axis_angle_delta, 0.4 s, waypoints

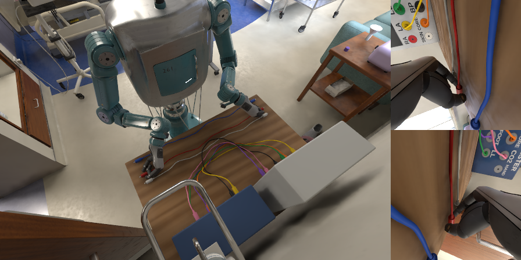R 403 -324 812, 1 -82 -58, 100 1 1, 9, tips 16 29 124, 15 63 125, 7 43 74. L 401 318 811, 0 82 -57, -100 0 0, 10, tips 14 -29 124, 15 -64 125, 6 -44 74. Base. Camera 728 -240 1582, -45 24 -86, 51 86 -3

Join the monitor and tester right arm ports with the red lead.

right position: 0.1 -0.1 -0.2; rotation: -0.04 0.62 0.78 0.6; gripper: 1.0; thumb: 0.1 -0.1 0.0; index: 0.0 0.2 0.0; middle: 0.0 0.0 0.0
left position: 0.0 0.0 -0.1; rotation: -0.24 0.19 -0.95 0.7; gripper: 1.1; thumb: 0.1 0.1 0.0; index: 0.0 -0.1 0.0; middle: 0.0 0.0 -0.1
base: 0.0 0.0 0.0
